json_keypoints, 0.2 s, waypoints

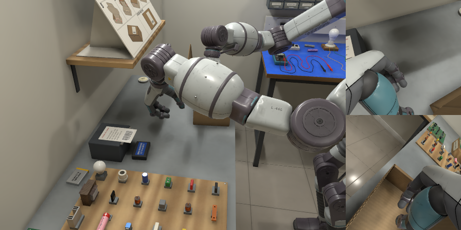R 648 -9 874, 12 -13 -98, -9 99 -14, 14, tips 21 41 153, 30 75 154, 6 75 154. L 776 168 921, -54 -36 -76, -83 10 54, 46, tips 21 -25 153, 30 -92 154, 6 -91 154. Base. Camera 626 1035 1467, 14 -82 -55, -99 -17 -1
{"right": {"points": [633.0, 6.9, 992.5, 649.3, -25.2, 876.8, 646.3, 8.1, 872.0], "thumb": [20.9, 40.9, 153.1], "index": [29.9, 75.0, 154.4], "middle": [5.6, 75.1, 154.2]}, "left": {"points": [841.0, 211.0, 1012.4, 748.9, 170.7, 939.0, 804.0, 164.3, 903.1], "thumb": [21.4, -25.1, 152.6], "index": [30.2, -91.6, 154.2], "middle": [6.1, -91.5, 154.3]}, "base": [0.0, 0.0, 0.000]}

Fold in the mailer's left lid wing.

{"right": {"points": [632.7, 6.1, 993.0, 649.0, -25.8, 877.3, 646.1, 7.5, 872.6], "thumb": [21.0, 40.8, 153.1], "index": [29.9, 75.1, 154.4], "middle": [5.6, 75.1, 154.1]}, "left": {"points": [837.2, 172.7, 1001.4, 744.9, 129.9, 929.7, 799.2, 125.1, 892.8], "thumb": [21.5, -24.9, 152.6], "index": [30.1, -91.7, 154.2], "middle": [6.2, -91.6, 154.3]}}
